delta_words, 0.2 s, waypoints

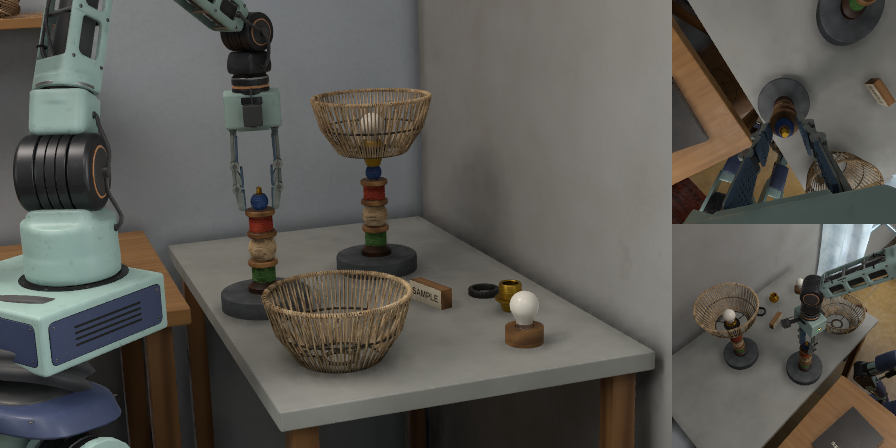R -152 409 1885, 1 100 0, 100 -1 8, 44. Base. Camera 1350, -1 24 97, 100 4 0

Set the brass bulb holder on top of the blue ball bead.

R right 1 up 13 away 1 tipaway 0 B500500500
